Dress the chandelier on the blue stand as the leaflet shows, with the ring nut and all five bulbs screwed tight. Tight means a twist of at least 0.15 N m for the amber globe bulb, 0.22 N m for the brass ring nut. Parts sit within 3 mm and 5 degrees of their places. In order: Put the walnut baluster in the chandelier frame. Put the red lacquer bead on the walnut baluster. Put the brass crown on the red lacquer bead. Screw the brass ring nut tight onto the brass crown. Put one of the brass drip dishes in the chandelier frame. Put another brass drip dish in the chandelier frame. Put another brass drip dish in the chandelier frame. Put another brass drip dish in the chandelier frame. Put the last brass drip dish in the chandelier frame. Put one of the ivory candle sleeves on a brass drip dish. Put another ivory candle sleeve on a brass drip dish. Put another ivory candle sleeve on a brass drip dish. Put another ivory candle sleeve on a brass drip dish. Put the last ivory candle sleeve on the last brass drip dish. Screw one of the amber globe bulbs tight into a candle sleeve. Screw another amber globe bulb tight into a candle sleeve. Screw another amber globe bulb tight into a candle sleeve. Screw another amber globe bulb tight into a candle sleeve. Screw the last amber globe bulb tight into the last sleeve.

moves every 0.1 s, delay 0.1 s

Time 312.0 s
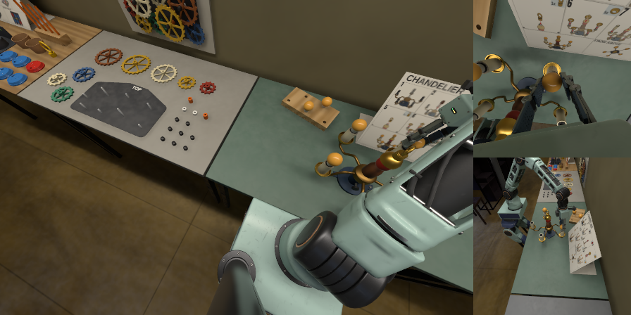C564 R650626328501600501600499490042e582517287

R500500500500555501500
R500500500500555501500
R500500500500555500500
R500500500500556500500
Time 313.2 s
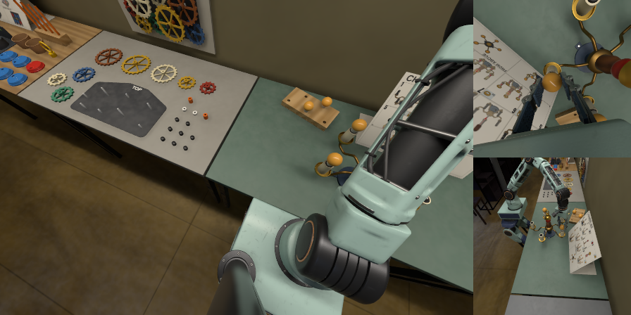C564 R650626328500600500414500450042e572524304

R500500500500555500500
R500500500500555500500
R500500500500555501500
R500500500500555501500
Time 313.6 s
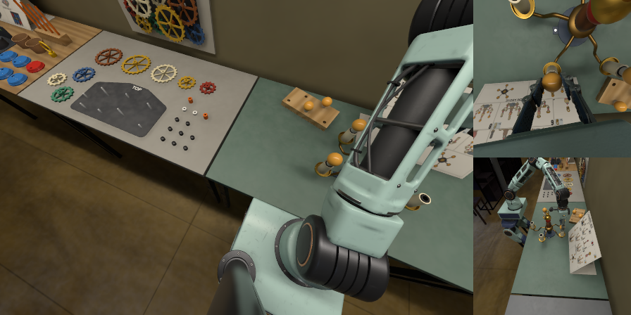C564 R650626328501600501405500531042e568529310

R500500500500556501500e494516515
R500500500500556501500
R500500500500543501500
R500500500500522500500
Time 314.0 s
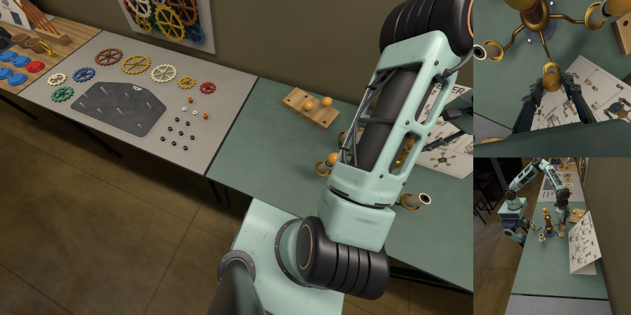C564 R650627328501600500457500590044e566535316

hold
R500500500500502500494
hold
hold
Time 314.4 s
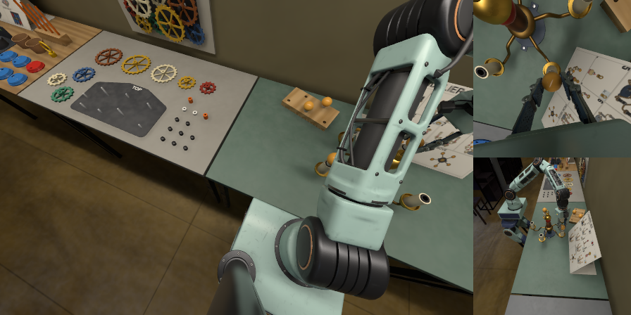C564 R650627328501600500474500597042e565536317

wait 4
R499500500500502500528
hold
hold
hold
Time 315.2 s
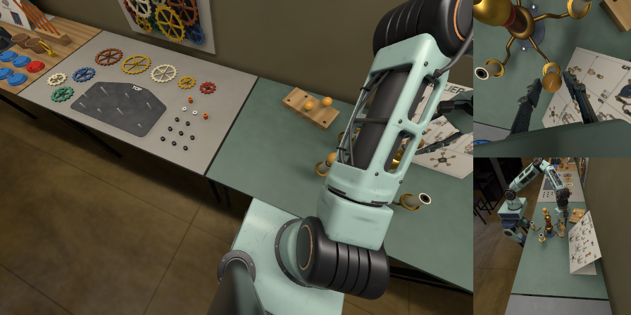C564 R650627328501600500476500597061e565536317

hold
hold
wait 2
R500500500500478500500
R500500500500456500500
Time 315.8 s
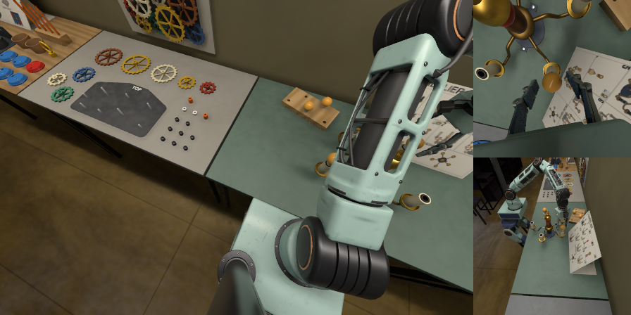C564 R650627328501600500473500596071e565536317

R501499499500448500500
R500500500500448500500
R500500500500449500500e504490490
R500500500500448499500
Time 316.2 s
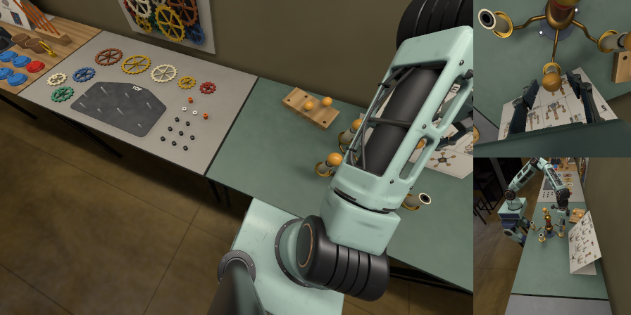C564 R650627328500600500413500549071e568531312

R500500500500448500500
R500500500500449500500
R500500500500449500500
R499500500500449500500
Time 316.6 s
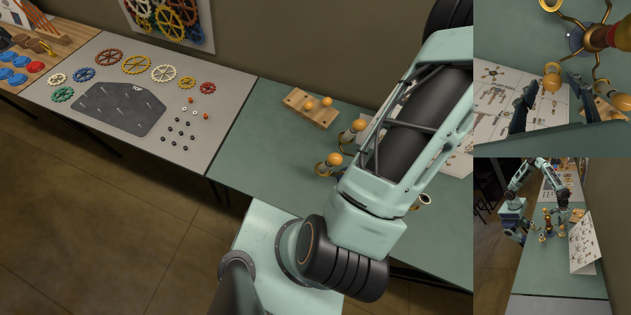C564 R650627328500600500404500473071e570526307

R500499499500448500500
R500500499500449500500
R499500500500449500500e506494489
R500500501501448500500
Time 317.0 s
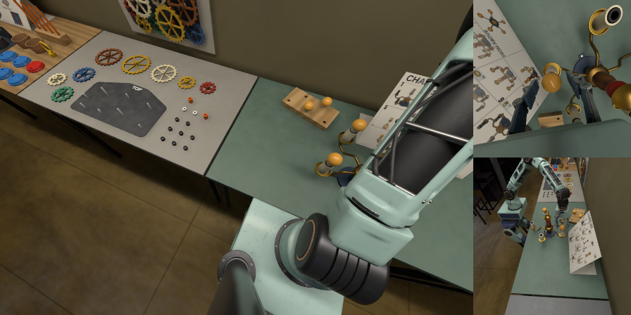C564 R650627328500600500451500413071e574522301

R500500500501448500500
R500500499500448500500
R500500500500449500500
R500500501500448500500
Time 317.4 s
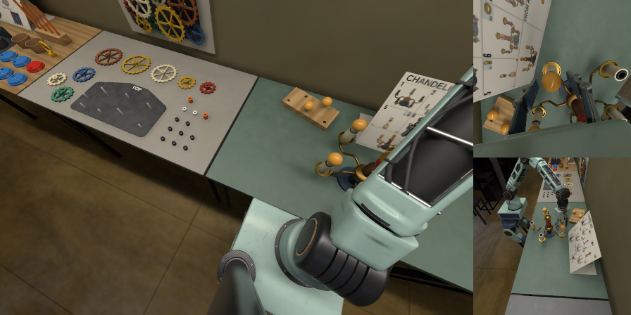C564 R650627328500600500527500404071e577519295

R500499500500448500500
R500500500500448500500
R500500500500449500500e506497491
R500500500500448500500
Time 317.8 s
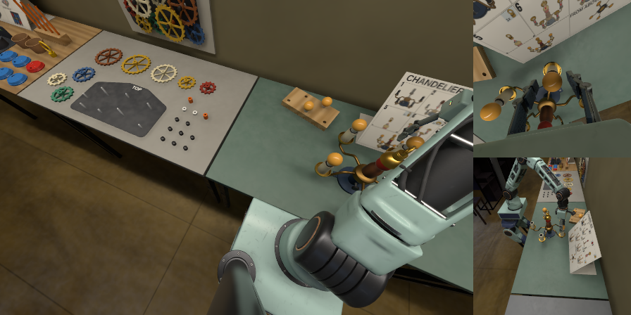C564 R650626328500600500587500451071e581518290

R499500500500449500500
R500500500501450500500
R500500500501460500500
R500499500500470500500
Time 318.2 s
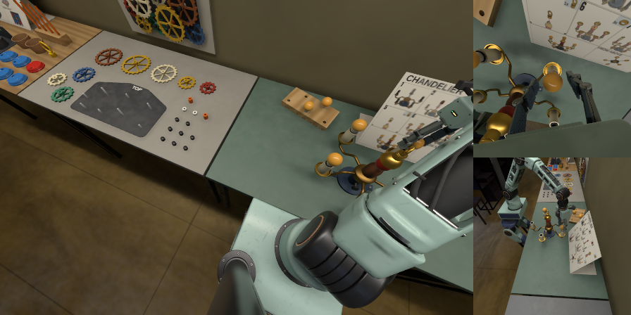C564 R650627328500600501597500524071e584517286

R500491500500482500500
R499483502500490500500
R494479509500492500500
R488481519500491500500
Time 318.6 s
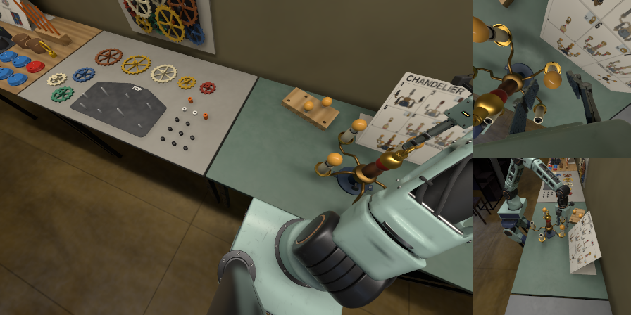C564 R649622329501600500588499548071e584515283

R481488531500488500500
R476497539500486500500
R473501546500485500500
R472502547500485500500
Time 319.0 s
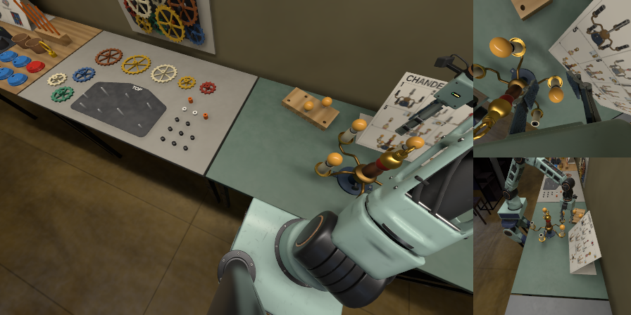C564 R640617343501600501577499563071e581515285

R472501546500485500500
R473501545500485500500e493512522
R472501545501484500500
R472501546501485500500
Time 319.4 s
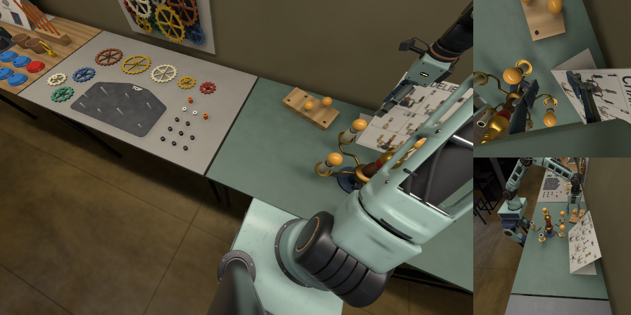C564 R627618363500600500560500580071e578519294

R473501545500485500500
R472502546500484500500
R473504545501485501500
R474507544501485501500
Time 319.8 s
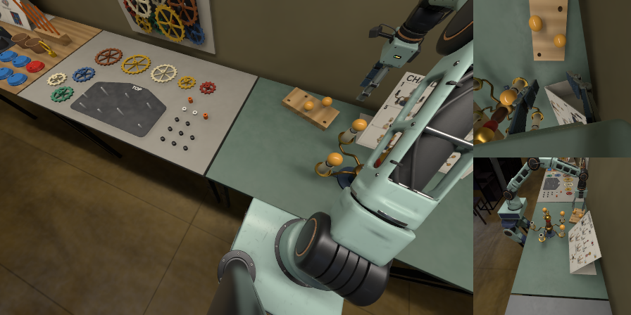C564 R615618383500600500540500592071e576527305

R476518540501485500500
R479530533501485500500
R486536522501486500500
R494535512501489500500
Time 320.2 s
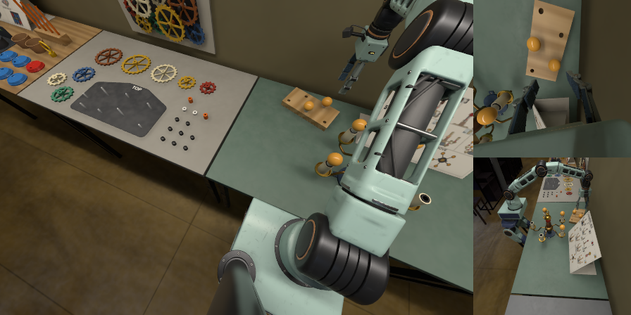C564 R604628398499600500518500598071e575541316

R499527504501492500500
R500518501501495500500
R500508500
R500502500
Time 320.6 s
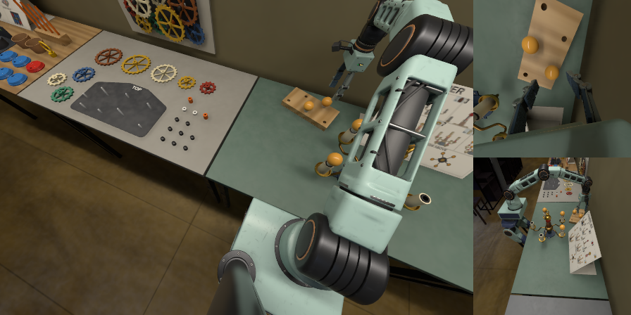C564 R603638400499600500508500600071e575547319

hold
hold
hold
R500500500500499500500
hold
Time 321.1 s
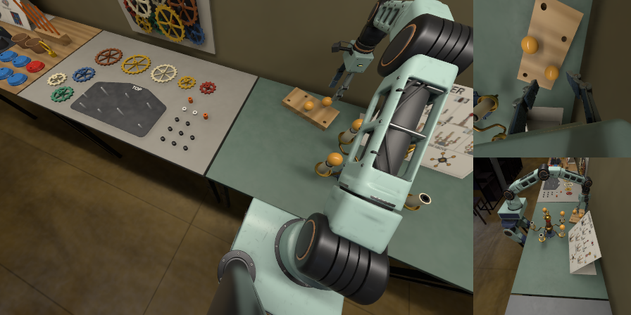C564 R603638400499600501508499600071e575547319

hold
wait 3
R500509500
R499518500
R499527500
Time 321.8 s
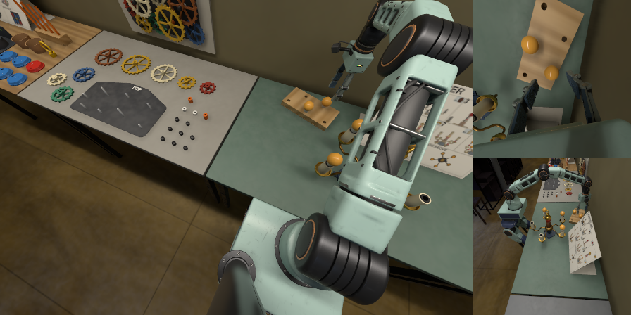C564 R603640400499600501507499600071e576547320

R499531500500500499500
R500527500
R500518500
R500508500
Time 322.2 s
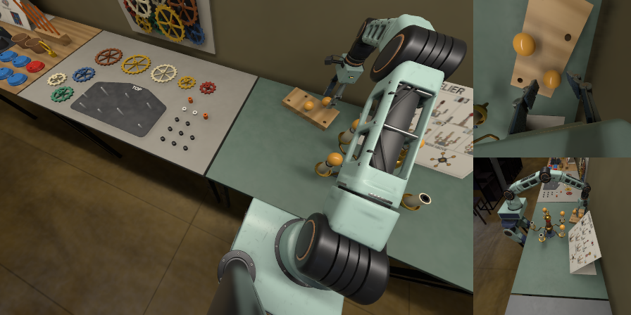C564 R603652400500600500507500600071e576552322

R500502500
hold
R500500500500500500468
R500500500
hold
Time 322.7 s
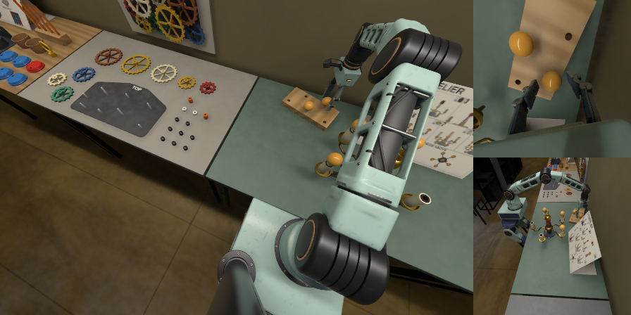C564 R603654400500600500507500600070e576553322

hold
hold
hold
hold
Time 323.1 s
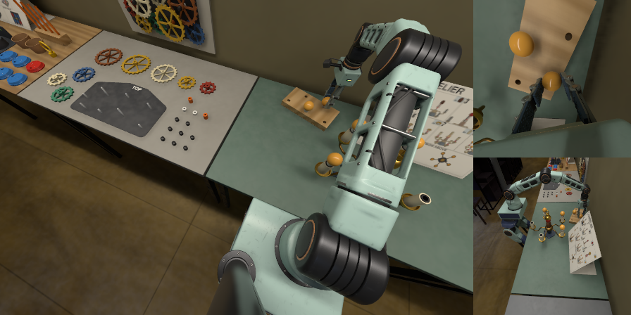C564 R603654400500600500507500600043e576553322

R500500500500500500494
hold
hold
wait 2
R500491500
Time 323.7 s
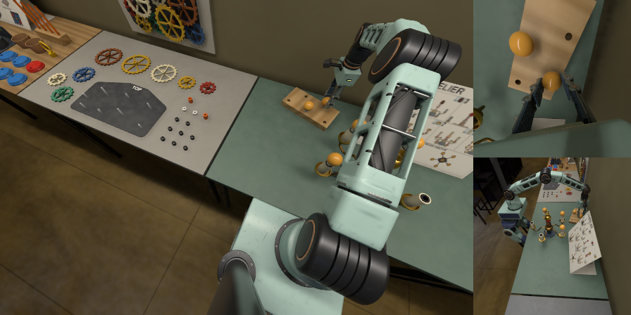C564 R603654400500600500507500600043e576553322

R500480500
R501465499500499500500
R502456497500498500500
R505450491500497500500
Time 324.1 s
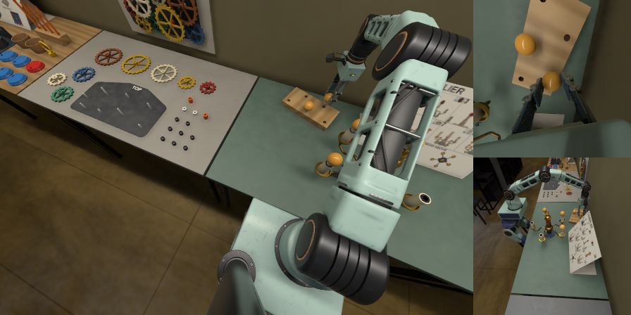C564 R603646400500600501506499600043e576549320

R508451483499497501500
R513456475499498501500
R518463468499498500500
R521473461499497500500e502469472
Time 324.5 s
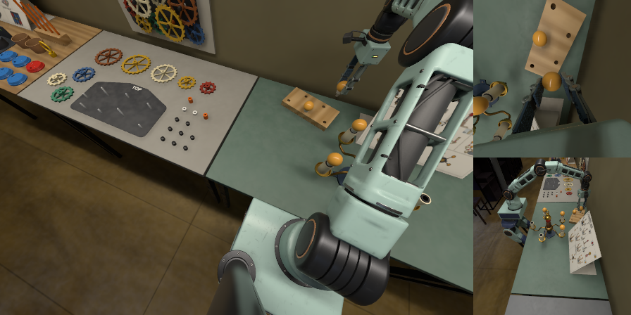C564 R607625393500600501503499600043e576536312

R524480456e502470470
R525488453500498501500e504474470
R525493452500497501500e505477470
R524495452e505480471
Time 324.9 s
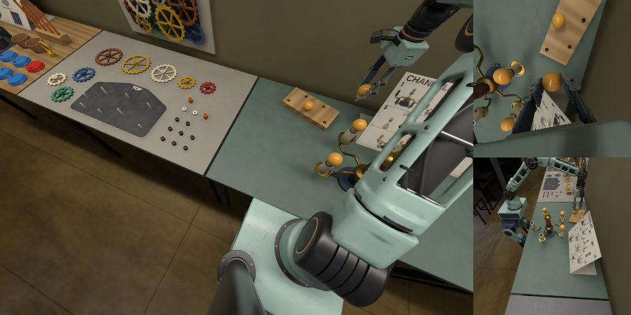C564 R618615375500600501499499600043e578523299

R522495452499498500500
R521495450499497499500
R519495449
R517495448499498500500
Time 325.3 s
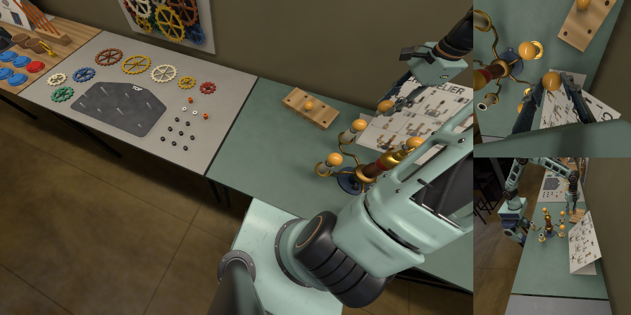C564 R628614354500600501495499600043e579515286

R515495448499497501500
R513495448
R511495447499498500500
R509495447500497500500
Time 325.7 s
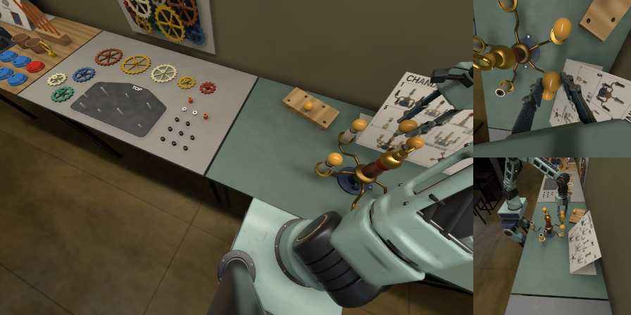C564 R635611332500600501492499600043e578508274

R507495447
R506496446499498500500
R506496447499497500500
R505495449
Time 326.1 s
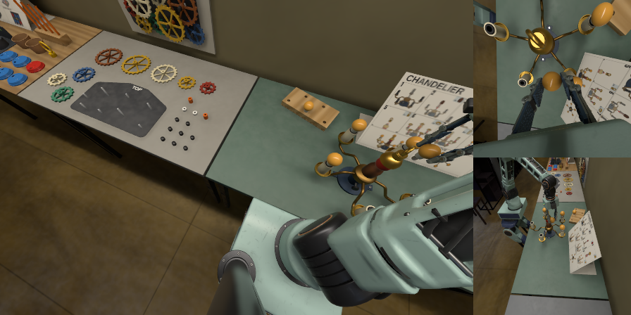C564 R639610308500600501488499599043e573503263

R505496450499498500500
R504502459499498500500
R503508470
R502513482499499500500
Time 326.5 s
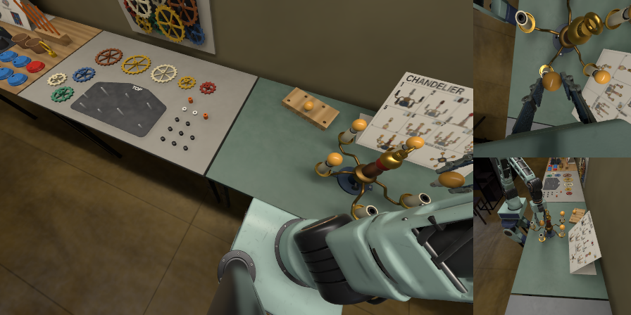C564 R642609288500600501484499599043e569500256

R501513493
R500509499500499500500
hold
hold
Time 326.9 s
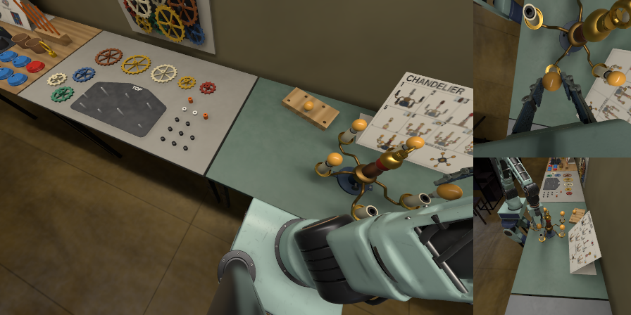C564 R643614282500600500483500599043e571501255

hold
hold
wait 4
R506506500
R511513500
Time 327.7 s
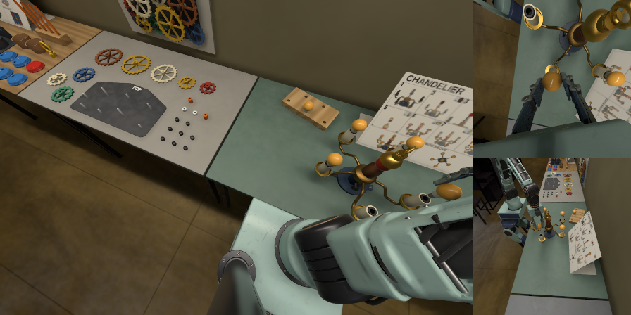C564 R643614283500600500483500599043e571501255

R512516500
R508514500
R504512500
R502511500
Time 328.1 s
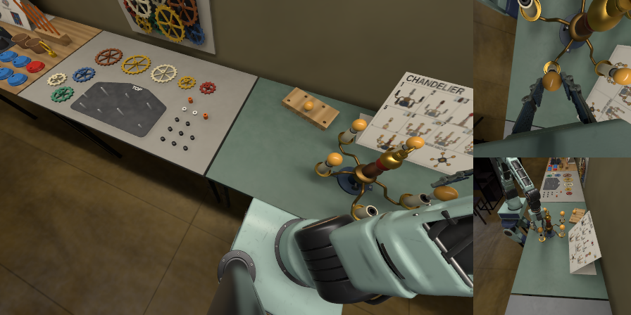C564 R647620283500600500483500599043e577503257

R500510500
R500509500
R500505500
hold
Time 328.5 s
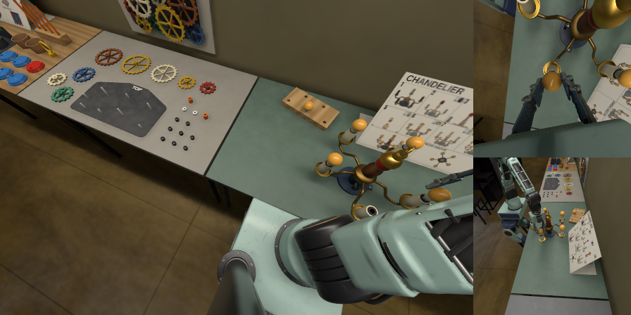C564 R647624283500600500483500599043e579504258

hold
R501502500500523500500
R501502500500547500500
R501502500500555500500
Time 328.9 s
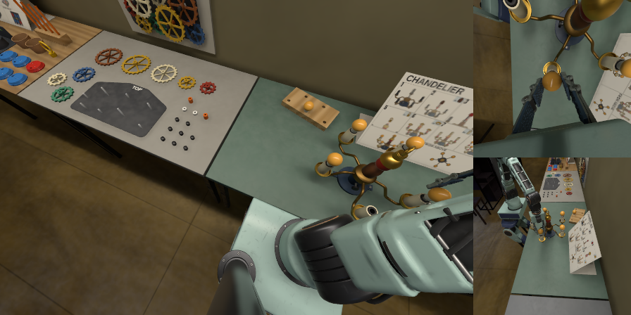C564 R647624283500600500507500600043e579504258

R501502500500555500500
R501502500499556500500
R501502501500556500500
R501502501500555501500
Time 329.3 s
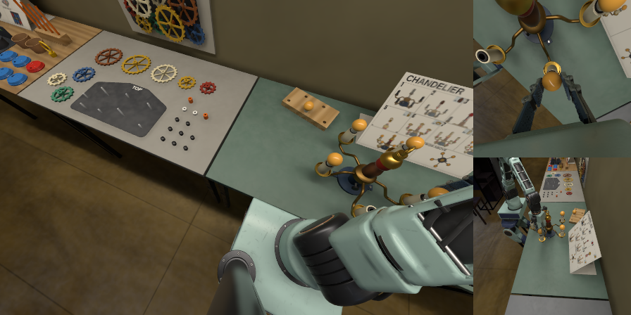C564 R647624283501600500578499563043e578504262

R501502501500556501500
R501502501499556501500
R502502501499557501500
R502502501500556501500e499504515
